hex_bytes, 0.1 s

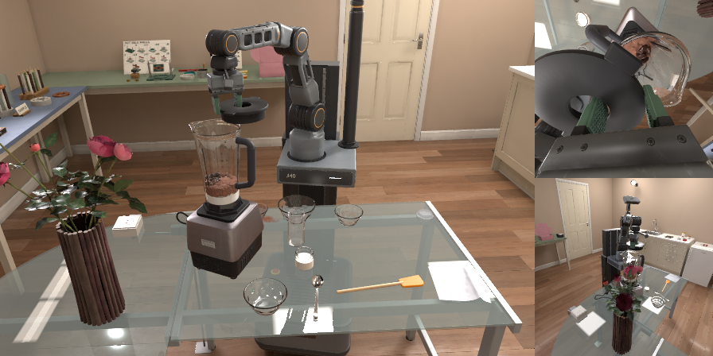R -130 377 1221, 1 100 0, -94 1 -35, 54. Base. Camera 927, -1 45 89, 100 3 0

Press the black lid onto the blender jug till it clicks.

7F98B47FE800800800876800800800
